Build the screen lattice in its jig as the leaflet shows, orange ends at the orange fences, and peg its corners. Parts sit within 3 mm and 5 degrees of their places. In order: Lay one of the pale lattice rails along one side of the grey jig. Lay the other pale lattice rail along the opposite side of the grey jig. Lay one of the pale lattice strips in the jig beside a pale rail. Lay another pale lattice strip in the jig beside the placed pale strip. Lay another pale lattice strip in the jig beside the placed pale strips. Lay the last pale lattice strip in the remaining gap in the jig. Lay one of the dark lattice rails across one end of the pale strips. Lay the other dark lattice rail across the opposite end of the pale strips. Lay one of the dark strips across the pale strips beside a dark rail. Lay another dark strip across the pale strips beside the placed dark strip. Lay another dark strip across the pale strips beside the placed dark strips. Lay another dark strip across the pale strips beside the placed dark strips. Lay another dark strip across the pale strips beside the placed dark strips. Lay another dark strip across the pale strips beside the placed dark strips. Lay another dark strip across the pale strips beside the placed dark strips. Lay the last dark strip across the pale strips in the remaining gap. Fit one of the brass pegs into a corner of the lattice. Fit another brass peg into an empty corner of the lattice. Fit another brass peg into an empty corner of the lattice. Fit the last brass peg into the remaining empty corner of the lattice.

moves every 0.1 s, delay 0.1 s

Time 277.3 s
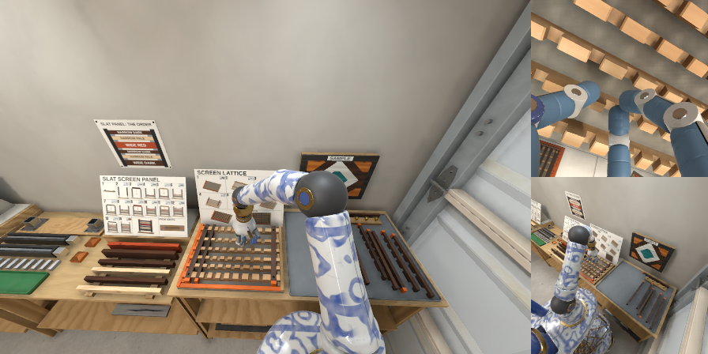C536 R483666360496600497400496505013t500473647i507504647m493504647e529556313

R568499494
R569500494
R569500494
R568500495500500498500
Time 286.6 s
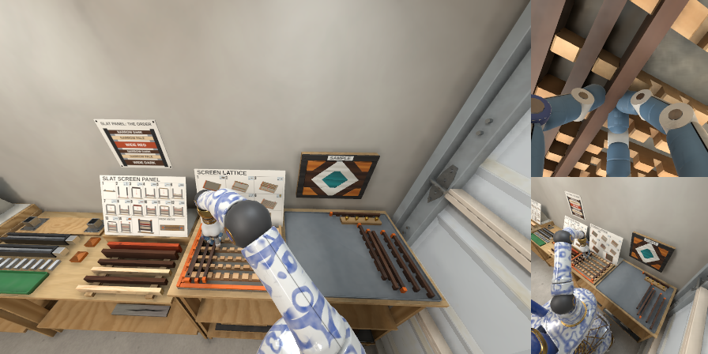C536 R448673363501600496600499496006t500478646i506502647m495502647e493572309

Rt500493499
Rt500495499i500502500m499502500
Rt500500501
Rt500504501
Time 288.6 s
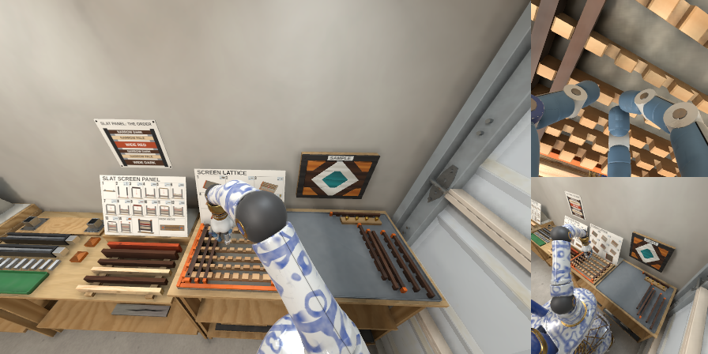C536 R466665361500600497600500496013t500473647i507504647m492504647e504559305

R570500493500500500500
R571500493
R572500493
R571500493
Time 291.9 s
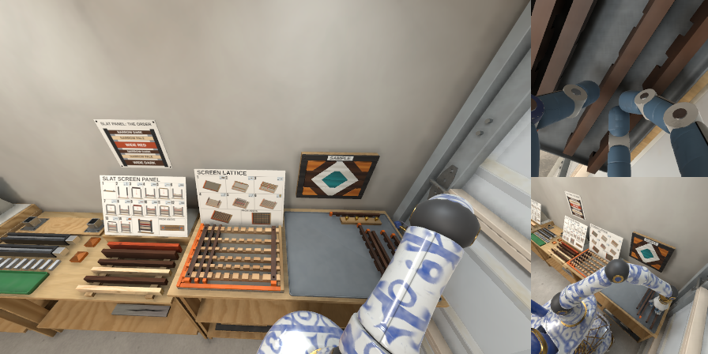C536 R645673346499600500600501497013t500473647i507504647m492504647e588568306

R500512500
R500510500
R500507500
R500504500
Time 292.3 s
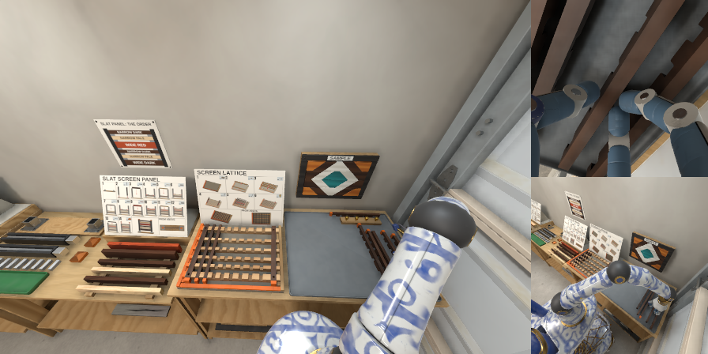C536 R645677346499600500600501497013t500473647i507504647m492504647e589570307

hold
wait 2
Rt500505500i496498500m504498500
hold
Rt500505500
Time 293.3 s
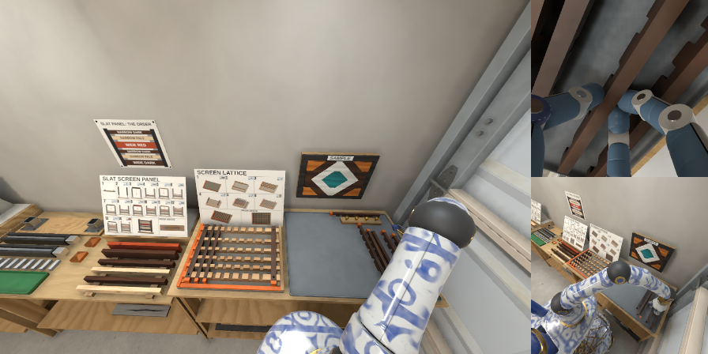C536 R645678346499600500600501497008t500477647i506503648m493503648e590571307

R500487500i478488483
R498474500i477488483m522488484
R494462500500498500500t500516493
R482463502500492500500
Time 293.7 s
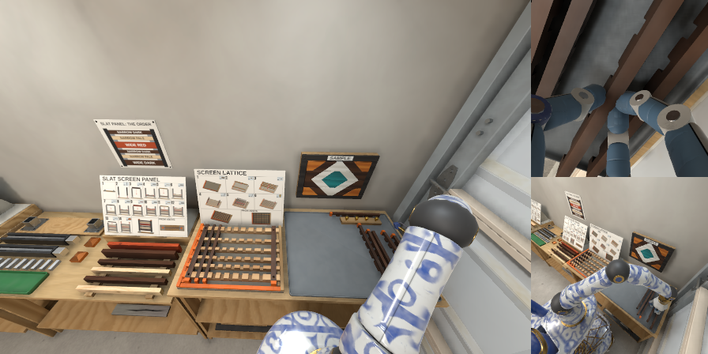C536 R645673346499600500600501497005t500479646i505502647m495502647e588568306

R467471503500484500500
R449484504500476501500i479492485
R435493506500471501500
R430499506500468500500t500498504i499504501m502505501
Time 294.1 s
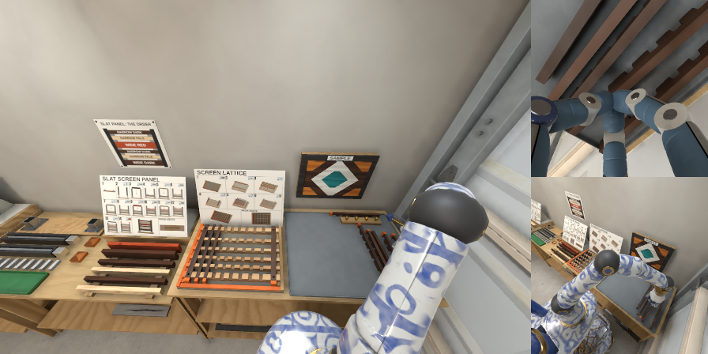C536 R632660347500600501598500519000t500487643i505498646m494497646e578556301

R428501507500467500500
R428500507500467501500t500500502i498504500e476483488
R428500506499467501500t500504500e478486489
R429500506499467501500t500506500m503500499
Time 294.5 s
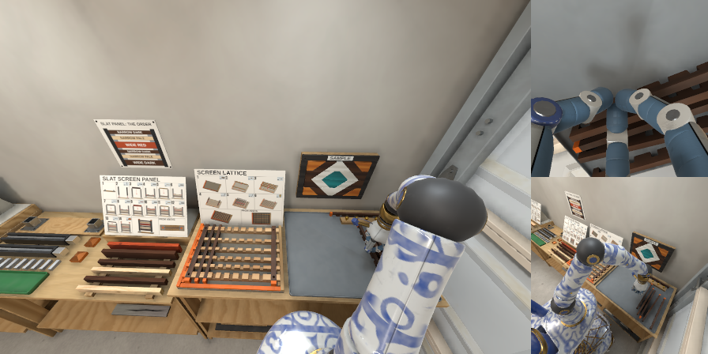C536 R602660350500600501579499562003t500485647i506502648m494502648e565547296

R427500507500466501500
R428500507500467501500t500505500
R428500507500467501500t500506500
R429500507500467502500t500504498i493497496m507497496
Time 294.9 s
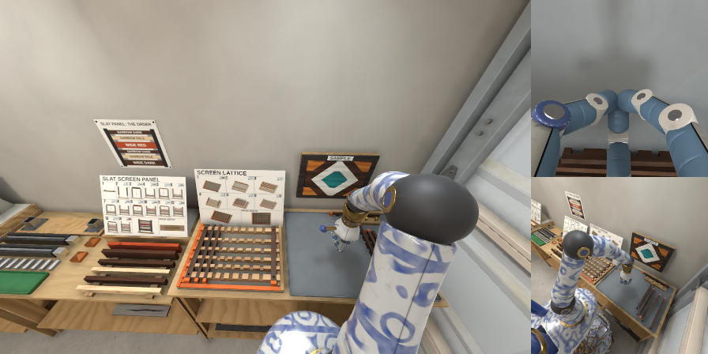C536 R568660353500600501535499594000t500491647i507503648m494503648e554542293

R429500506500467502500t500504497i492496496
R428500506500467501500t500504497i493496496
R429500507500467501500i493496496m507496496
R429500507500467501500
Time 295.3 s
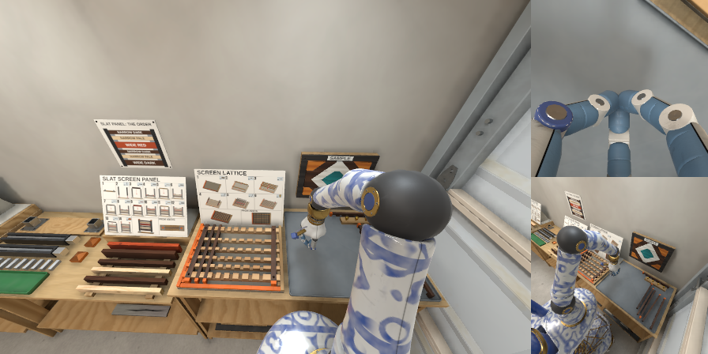C536 R542660355499600501493499600000t500492647i506503648m494503648e548542294

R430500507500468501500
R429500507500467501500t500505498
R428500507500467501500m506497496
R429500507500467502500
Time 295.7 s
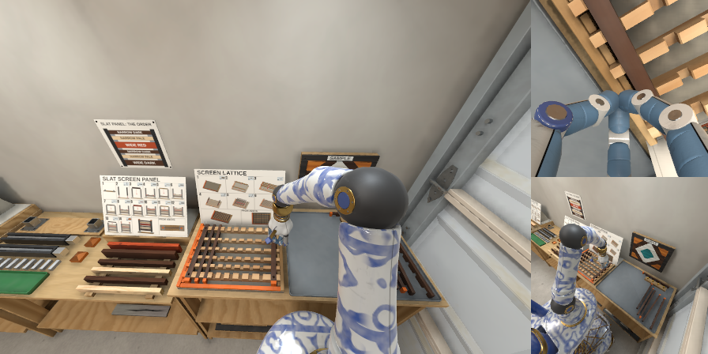C536 R512660357498600500447499585000t500492647i506503648m494503648e540546301

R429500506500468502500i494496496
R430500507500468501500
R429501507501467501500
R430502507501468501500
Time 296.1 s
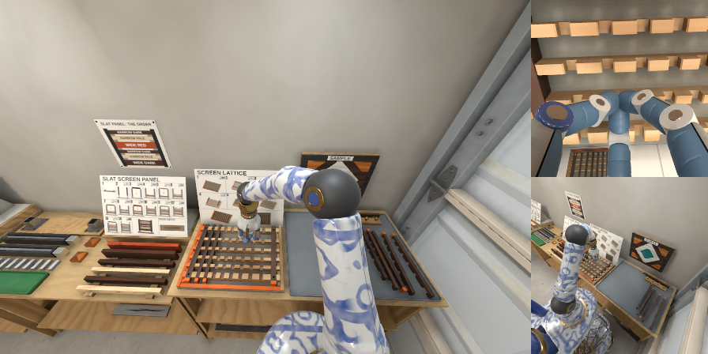C536 R481660360497600498414499551000t500492647i506503648m494503647e530554311

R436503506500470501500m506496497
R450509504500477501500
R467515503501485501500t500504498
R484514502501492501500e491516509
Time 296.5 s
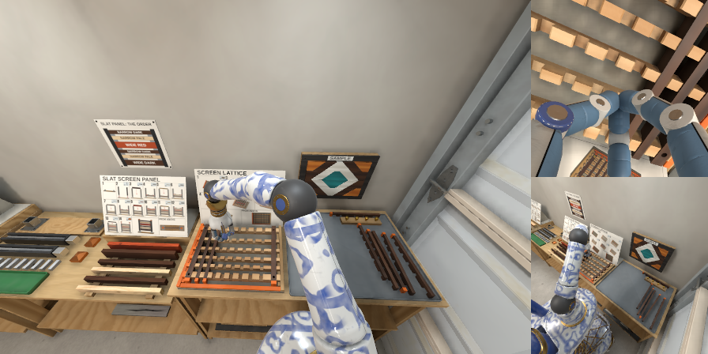C536 R454663362498600496400498508000t500492647i506503648m494503648e514569320

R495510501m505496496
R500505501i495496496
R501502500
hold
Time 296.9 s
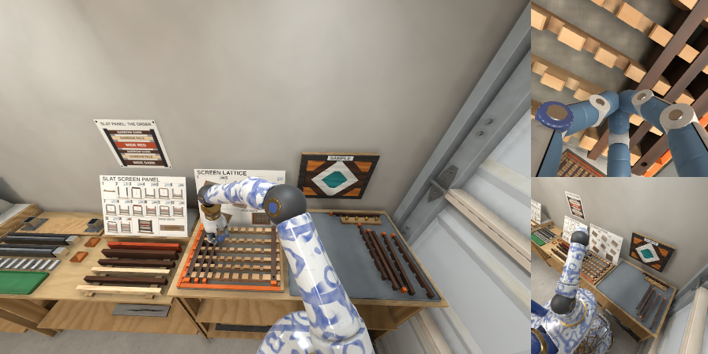C536 R451666363497600497400497503000t500492647i506503647m494503647e513571322

hold
R505500500m505497497
R512500499i495497497
R528499497
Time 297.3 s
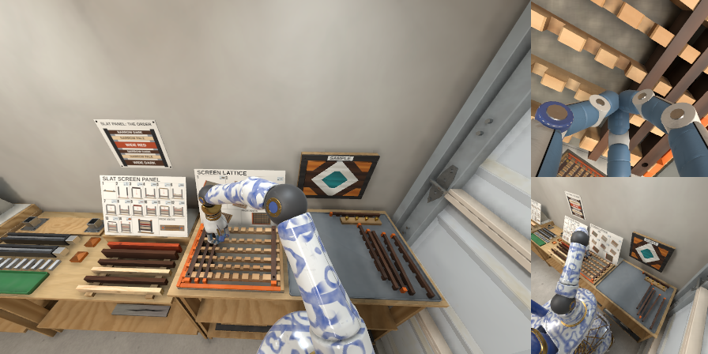C536 R451667363497600497400497504000t500492647i507503647m494503647e514571322

R544498495500501500500
R558499494
R565499493
R568500492500501499500
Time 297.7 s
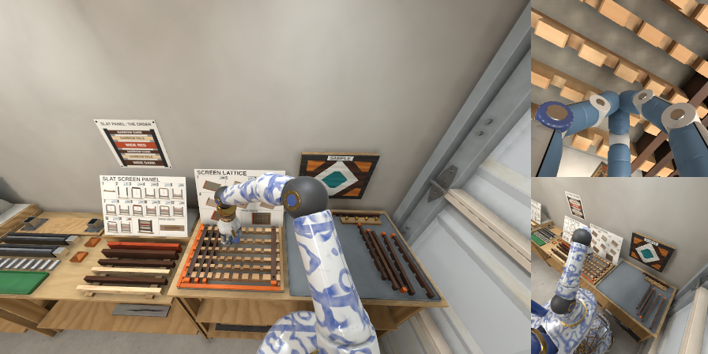C536 R472666361497600497400497504000t500492647i507503647m494503647e530560317

R569500492
R569499492
R569499492499501499500
R569500492
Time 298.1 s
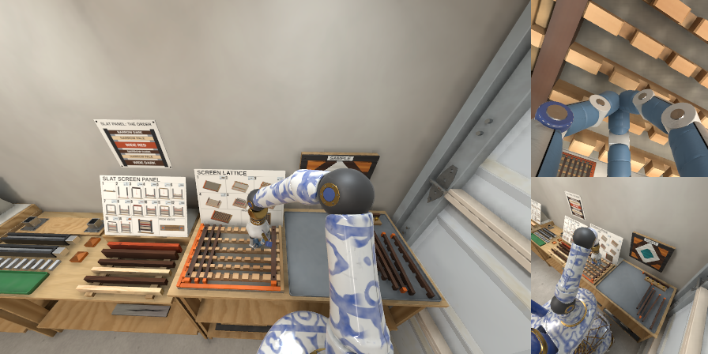C536 R497666358497600498400497505000t500492647i507503647m494503647e541553311

R567500493500501499500
R567500493500501499500
R568500492e531494482
R569500492499501499500
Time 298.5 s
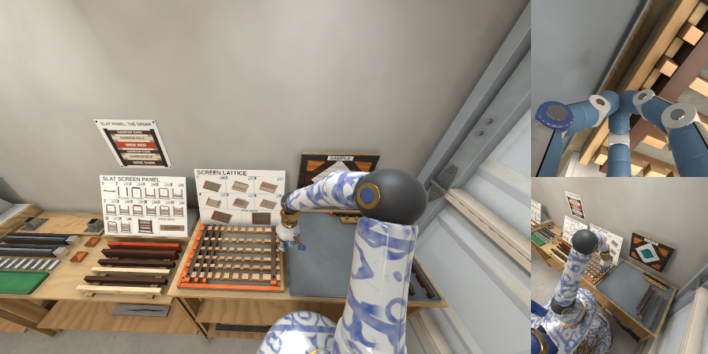C536 R529666354497600499400497507000t500492647i507503647m494503647e557547301

R569500492
R568500493500501499500
R568500493
R568499492500501499500
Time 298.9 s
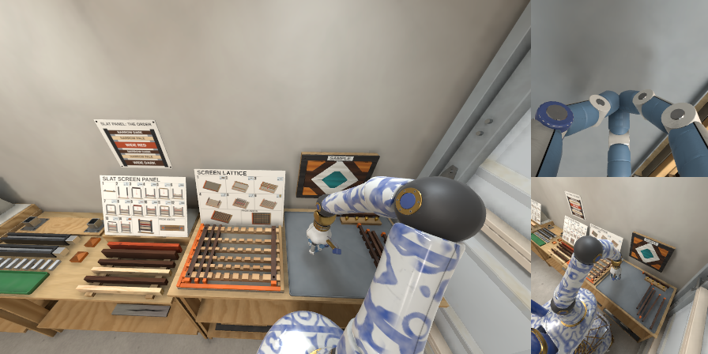C536 R555667352498600499400498508000t500492647i507503647m494503647e566547295

R569500492
R569500492500501499500
R568500493500501499500
R568500492500501499500
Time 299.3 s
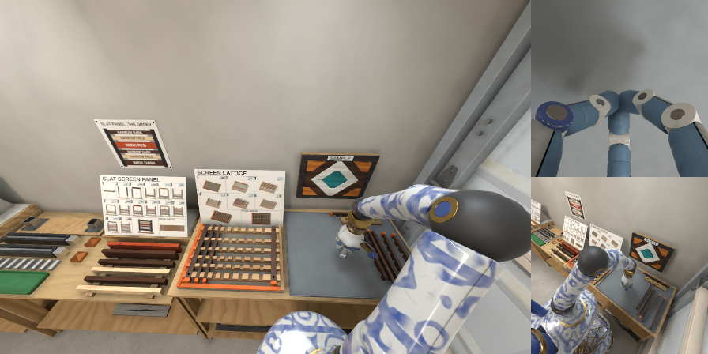C536 R583667349498600499400498509000t500492647i507503647m494503647e577549290

R568500492500501498500
R568501492
R567503492501501499500
R562509493501501499500
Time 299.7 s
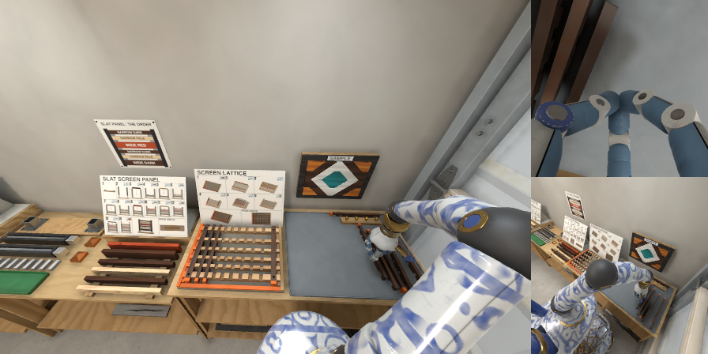C536 R612667346498600499401499510000t500492647i507503647m494503647e589555286

R554515494t500503498
R535514496500501499500
R518510499
R506504500
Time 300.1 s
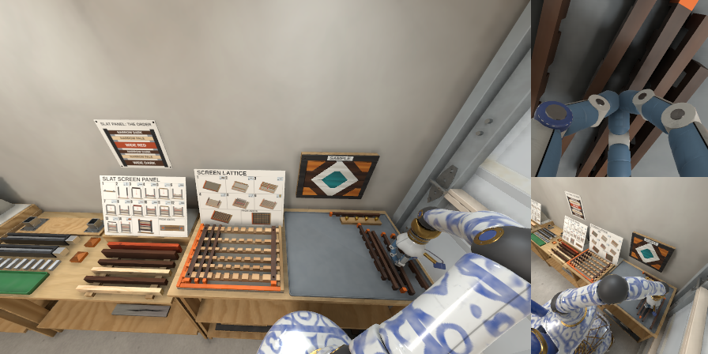C536 R634672343498600500401498512000t500492647i507503647m494503647e599564286

hold
R499500500500500499500m504497497
hold
Rt500494499i503501500m497501500
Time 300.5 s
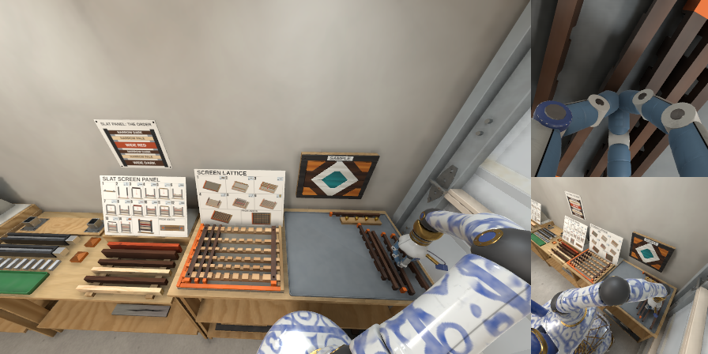C536 R636673343499600500401499512000t500492646i507503647m494503647e600565286

Ri502501500m498501500
Rt500494499
Rt500492500
Rt500491501
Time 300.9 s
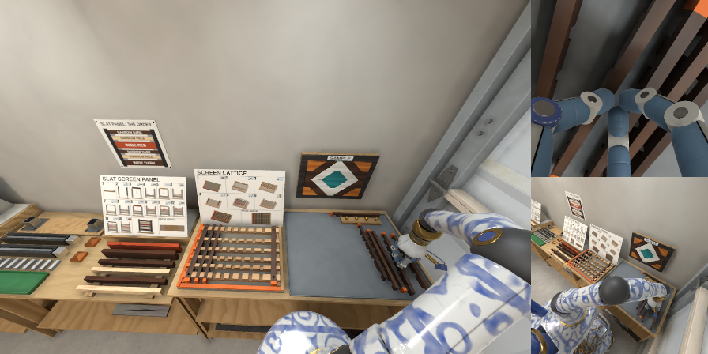C536 R636673343499600500401499512006t500486645i508504647m492504647e600565286

Rt500490501i499500500m501500500
Rt500491501
hold
Rm501500500
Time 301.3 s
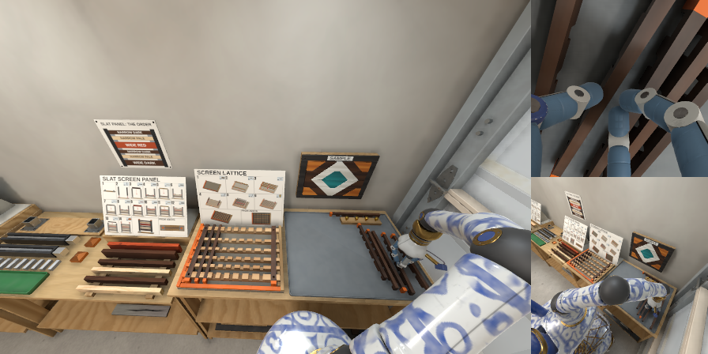C536 R636673343499600500401499512014t500473647i508504647m492504647e600565286

hold
hold
R500502500
R500505501
R500509501
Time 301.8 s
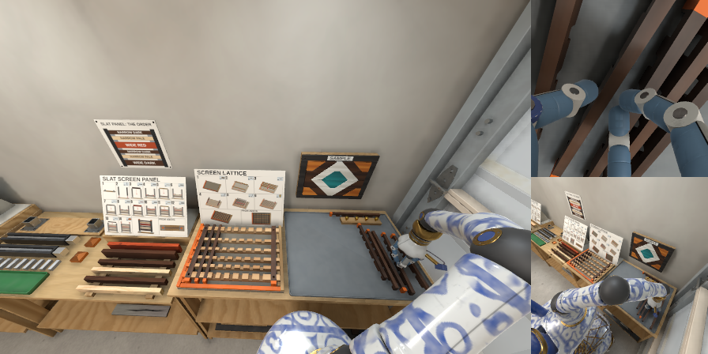C536 R636673343499600500401499512014t500472647i508504647m493504647e600565287

R500510500
R500509500
R500506500
R500504500
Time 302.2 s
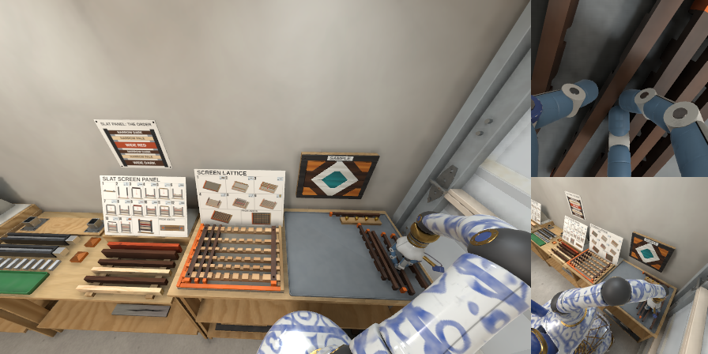C536 R636677344499600500401499512014t500472647i508504647m493504647e601567287

hold
hold
hold
Rt500505500i496498500m504498500
hold
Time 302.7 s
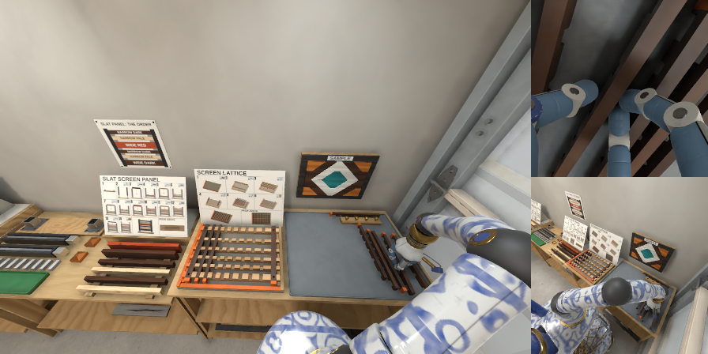C536 R636678344499600500401499512013t500473647i507504647m493504647e601567288

Rt500505500
Rt500505500
Rt500501500i496499498m504499498
Rt500509496i485493491m514493491
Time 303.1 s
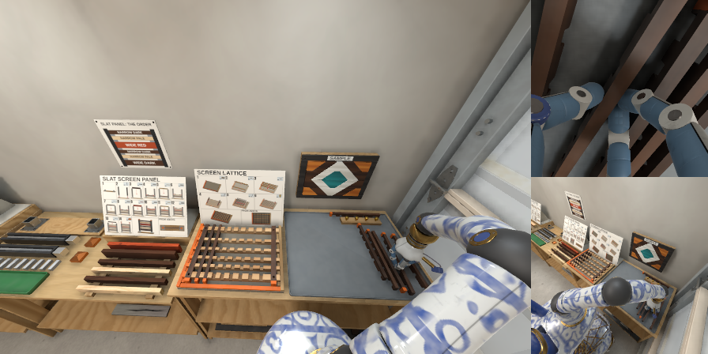C536 R636678344499600500401499512009t500477647i507503648m494503648e601567288

Rt500517492i476487482m524487483
R499499500t500522488i470484474m529484475
R499495500t500521489i471484475
R500489500m529485476
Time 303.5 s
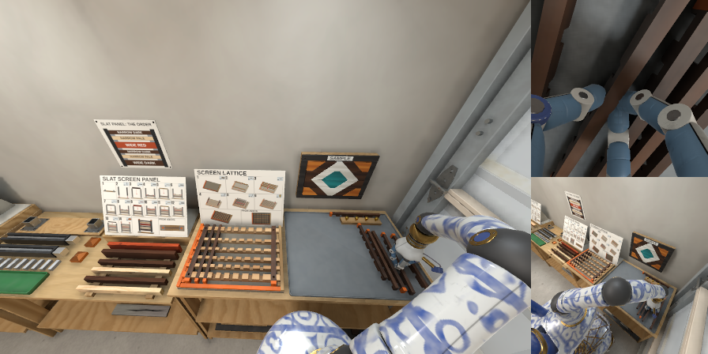C536 R636678344499600500401499512005t500479646i505502647m495502647e601567288

R500476500e495490491
R497464501501501500500
R486463501501506500500
R472469503500513500500
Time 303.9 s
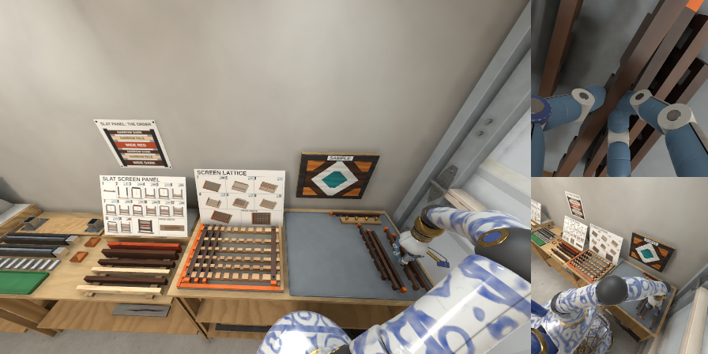C536 R633665344500600501401500515005t500479646i505501647m495502647e597560284

R455480506500521501500
R442491507500528501500
R435498507500532501500
R432499508500533500500
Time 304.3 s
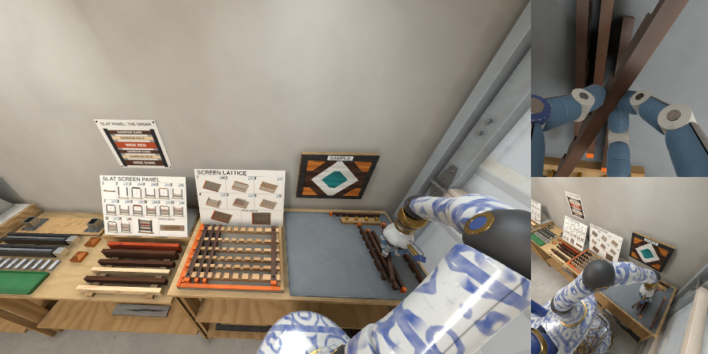C536 R611660346500600501413499550005t500479646i505501647m495502647e583550285

R432500508500533500500
R433500508501533501500
R432500508501533501500
R432499507501533501500
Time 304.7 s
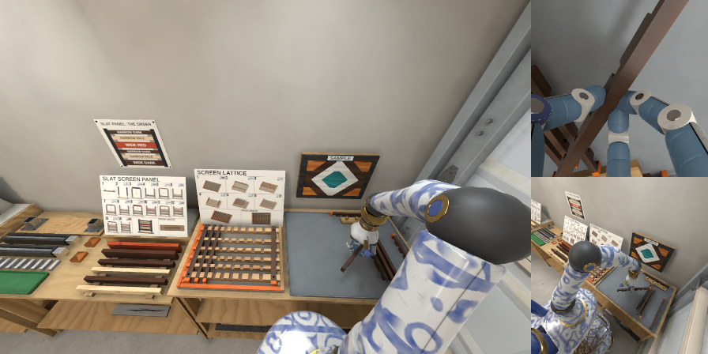C536 R582660349501600501447499585005t500479646i505501647m495502647e566544288

R432499508500533501500
R432500508500533501500
R432501508500533501500
R433500507501533500500
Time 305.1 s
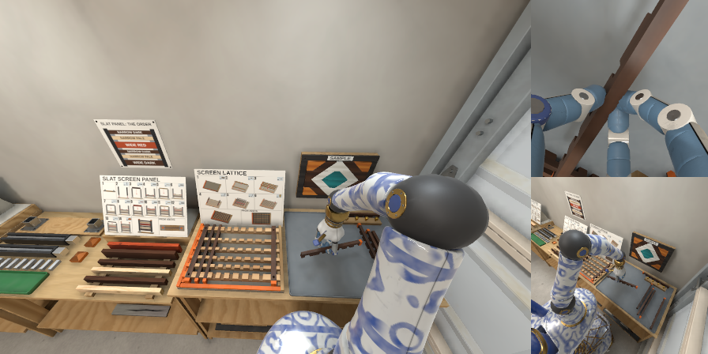C536 R558660351501600501486499599005t500479646i505501647m495502647e556542290

R432499507500533500500
R431499508500533501500
R432500509501533501500
R432500508501533500500
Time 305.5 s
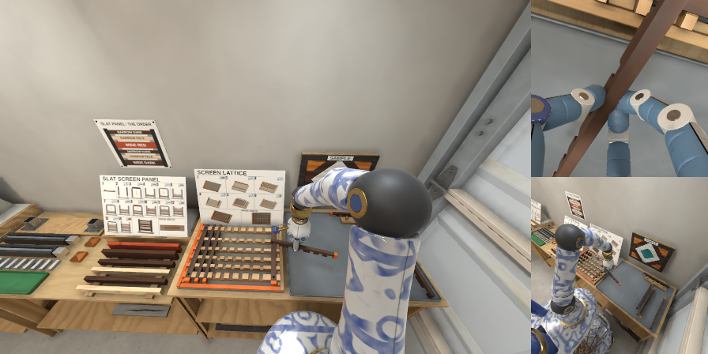C536 R529659355502600500534499594005t500479646i505501647m495502647e544542295

R433499507500533500500e473509515
R432500508500534501500
R434500508500533501500
R433500507500533500500
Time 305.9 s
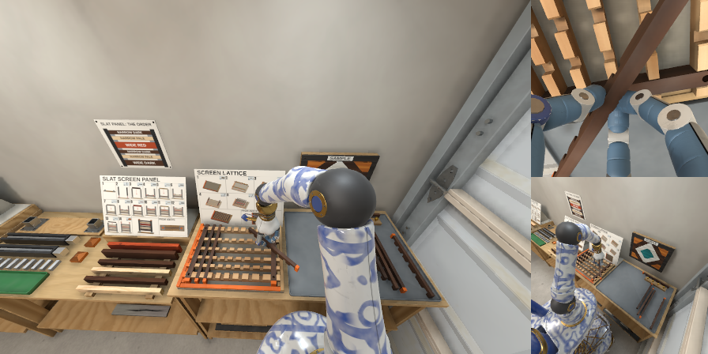C536 R501660358503600498574499567005t500479646i505501647m495502647e531546301

R433500508501533500500
R434500508501533500500
R437501508500531500500
R441504507500529501500
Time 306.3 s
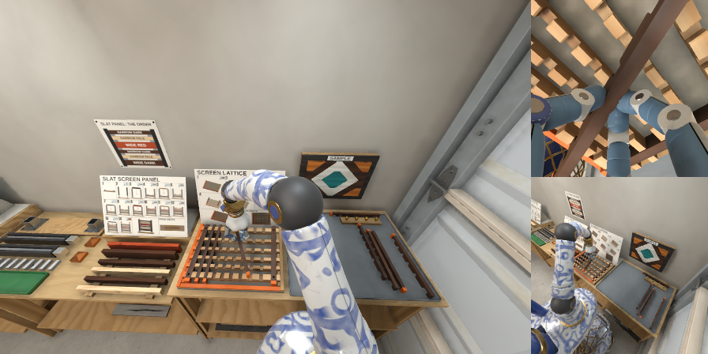C536 R472660361503600496597498525005t500479646i505501647m495502647e515554306

R456511505501522501500
R472516503501514501500
R487514503501507501500
R496509502
